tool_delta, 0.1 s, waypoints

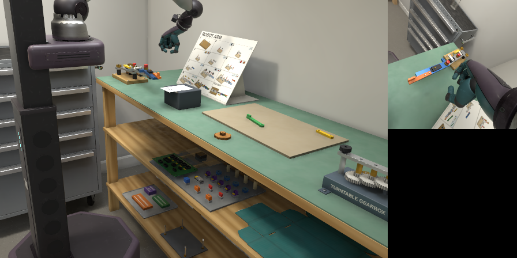R -105 272 1678, -3 100 1, -84 -3 55, 9, tips 18 30 107, 18 65 108, 6 43 74, -10 40 66, -21 39 59. Base. Camera 1301, 1 36 93, 100 -4 0

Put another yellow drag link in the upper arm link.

R506410498502498542501t500500500i500500500m500500500r500500500l501500499 B500500500
